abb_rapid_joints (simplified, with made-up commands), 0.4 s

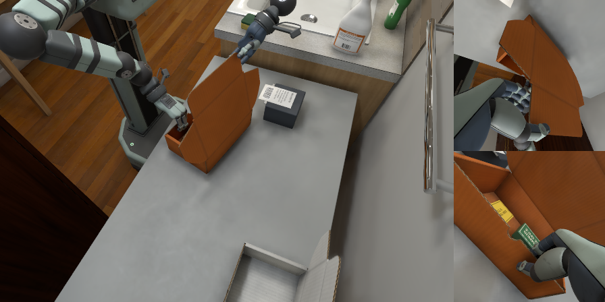R joints 122 63 20 133 17 54 -46, 431 -291 57, 16 -3 -99, 98 -13 17, 0, tips 13 33 104, 17 42 106, 3 43 104, -11 44 102. L joints 100 -6 65 36 19 -74 101, 559 -167 270, -13 -99 1, 40 -5 91, 42, tips 13 -12 104, 18 -66 105, 3 -66 105, -11 -67 102. Torso joints 735. Base. Camera 819 -721 773, -25 48 -84, 88 47 0
T_ROB_R: MoveAbsJ [122.3,62.9,20.2,133.3,17.0,53.9,-46.2], v10, fine, tool0;
T_ROB_R: g_MoveTo 0.0;
T_ROB_R: Set_thumb [13.0,33.1,103.9];
T_ROB_R: Set_index [16.9,42.5,105.6];
T_ROB_R: Set_middle [3.3,43.3,104.5];
T_ROB_R: Set_ring [-10.6,43.7,102.3];
T_ROB_L: MoveAbsJ [100.2,-6.0,65.0,36.3,18.7,-73.8,101.4], v10, fine, tool0;
T_ROB_L: g_MoveTo 41.8;
T_ROB_L: Set_thumb [12.6,-11.9,104.3];
T_ROB_L: Set_index [17.6,-66.4,105.1];
T_ROB_L: Set_middle [3.4,-66.3,105.4];
T_ROB_L: Set_ring [-10.5,-67.1,102.2];
Set_torso [734.7];
Set_base [0.0,0.0,0.0];

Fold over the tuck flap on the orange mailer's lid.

T_ROB_R: MoveAbsJ [122.3,62.8,20.2,133.4,17.0,54.0,-46.1], v10, fine, tool0;
T_ROB_R: Set_thumb [17.9,60.9,89.0];
T_ROB_R: Set_index [16.2,24.5,96.2];
T_ROB_R: Set_middle [4.2,37.1,101.3];
T_ROB_R: Set_ring [-9.5,39.8,100.3];
T_ROB_L: MoveAbsJ [102.7,-0.6,65.4,49.0,17.4,-60.6,94.4], v150, fine, tool0;
T_ROB_L: g_MoveTo 37.3;
T_ROB_L: Set_thumb [12.6,-14.9,104.3];
T_ROB_L: Set_index [17.7,-65.4,105.1];
T_ROB_L: Set_middle [3.4,-65.3,105.4];
T_ROB_L: Set_ring [-10.5,-62.1,102.2];
